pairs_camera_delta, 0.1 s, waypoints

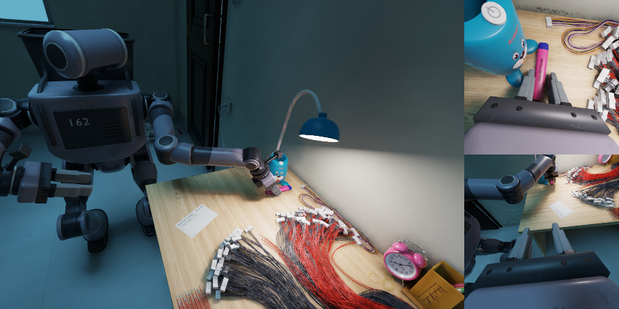R -377 76 580, 73 14 67, 51 53 -68, 42. L 170 137 886, 51 59 63, 34 53 -78, 29. Camera 588, 10 -84 -53

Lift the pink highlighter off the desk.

R: position x=+0 y=+0 z=+0 | L: position x=+0 y=+0 z=+0 rotation rx=+0.0 ry=+0.0 rz=+0.1 grip=-29
